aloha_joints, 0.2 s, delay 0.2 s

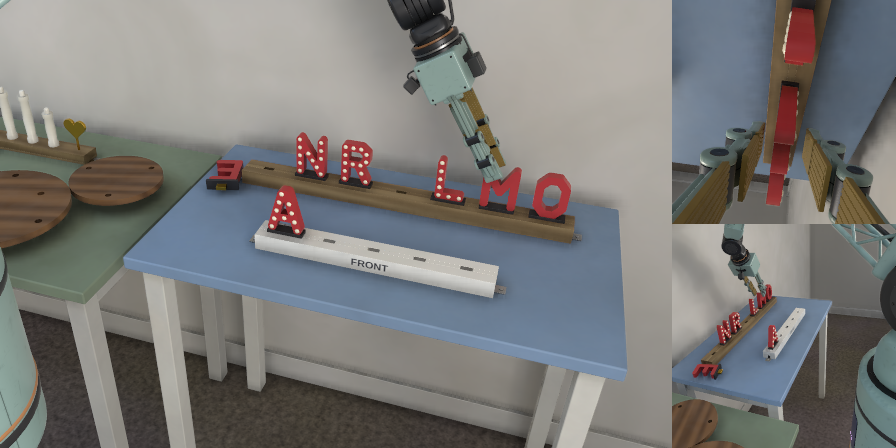R joints 35 54 90 -59 30 -75, 736 -672 887, -1 -52 -85, 100 0 -1, 43. Torso joints 161. Camera -467 -734 1495, 80 25 -54, 31 -95 3
[0.611, 0.948, 1.571, -1.028, 0.525, -1.302, 0.24, 0.161]

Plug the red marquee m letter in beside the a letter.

[0.629, 1.000, 1.553, -1.126, 0.494, -1.217, 0.24, 0.161]
